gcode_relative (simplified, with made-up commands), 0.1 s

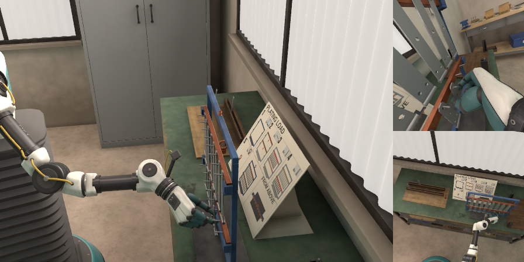R 568 -681 907, 80 -26 -54, -30 -96 2, 10, tips 15 28 124, 15 63 126, 7 44 68, -10 41 60, -21 40 55. Base. Camera 213 -1472 1681, 32 81 -49, 92 -38 -3

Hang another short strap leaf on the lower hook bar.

G91 G1 X0.4 Y0.1 Z-0.2 A0.0 B0.0 C0.0 S0.0
